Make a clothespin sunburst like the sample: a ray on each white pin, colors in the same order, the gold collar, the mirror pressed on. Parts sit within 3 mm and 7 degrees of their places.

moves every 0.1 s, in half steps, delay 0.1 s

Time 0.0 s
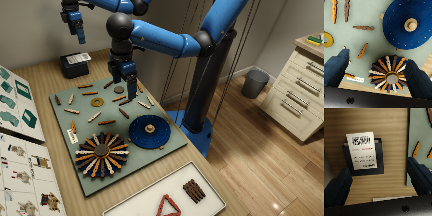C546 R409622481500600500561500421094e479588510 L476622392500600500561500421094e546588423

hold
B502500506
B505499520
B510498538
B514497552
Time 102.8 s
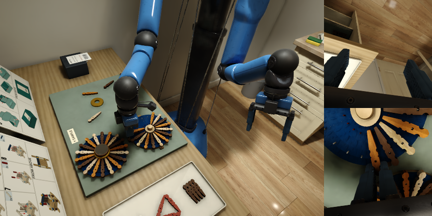C546 R481662373500600500538500408011e492606453 L597626352506591460579471445094e585623437

R500506500
R500510500
R500512500
R500512500
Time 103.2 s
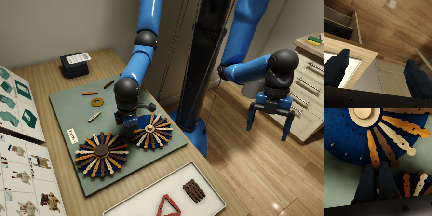C546 R481664373500600500537500407011e492606453 L597626352506591460579471445094e585623437

R500508500
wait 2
R500500500500500500510
R500500500500500500505
hold
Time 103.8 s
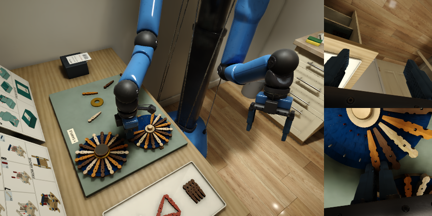C546 R481666373500600500538500407011e492606453 L597626352506591460579471445094e585623437

hold
hold
hold
R502492501
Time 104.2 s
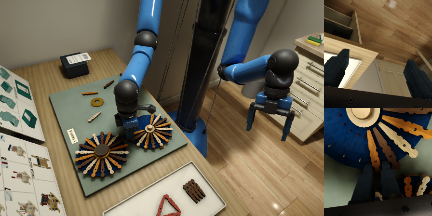C546 R481666373500600500537500407016e492606453 L597626352506591460579471445094e585623437

R502482501
R484476507500498500500
R456480518500494500500
R432486529500486500507
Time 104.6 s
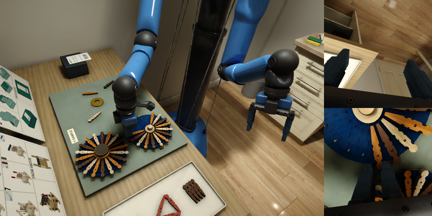C546 R478662374500600500539500408016e492606453 L597626352505591460579471445094e585623437

R417494535500476500500
R407498538500470500500
R406500539500466500500
R410502537502462501500
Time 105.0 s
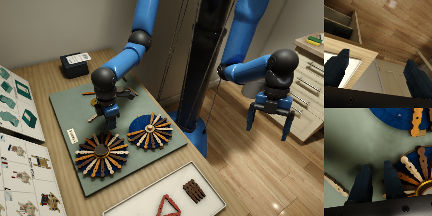C546 R460661382500600499555499417023e485609458 L596626352506591460579471445094e585623437

R417506535502462501500
R428508531500462500500
R440512526500464500500
R458514517502470501500
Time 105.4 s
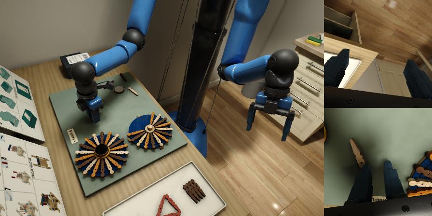C546 R442663390501600500577499436023e478609461 L597626352505591460579471445094e585623437

R477512509502480501500
R492508504499488502500
R499502502
hold
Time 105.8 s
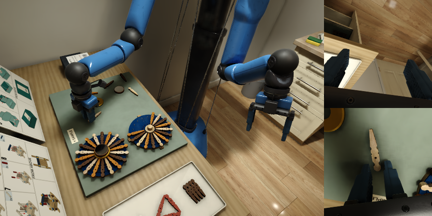C546 R437665392500600500585500448023e476609462 L597626352506591460579471445094e585623437

R500500500
hold
hold
R500508500500504500500
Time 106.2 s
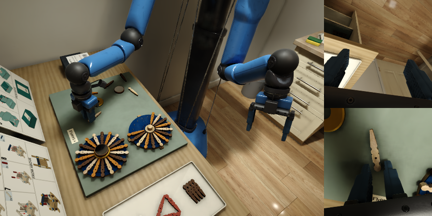C546 R437665392500600500585500448023e476609462 L597626352506591460579471445094e585623437

R498518499500508500500
R497518500
R500510500500502500477
R500506500
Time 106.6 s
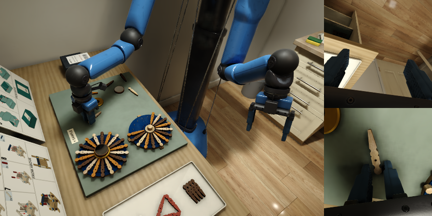C546 R437668392500600500583500445023e476608462 L597626352506591460579471445094e585623437

R500502500
hold
hold
hold
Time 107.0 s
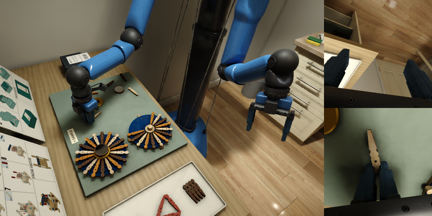C546 R437669391500600500583500444012e476608462 L597626352506591460579471445094e585623437

R500496500
R503486500
R510472498500502500500
R540466492500514500500
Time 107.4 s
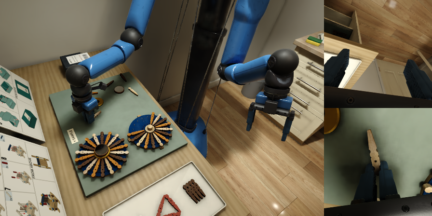C546 R437667391500600500583500444011e476609462 L597626352506591460579471445094e585623437

R574468483500530500500
R594478477501546498500
R604488474501556498500
R604496474500560500500
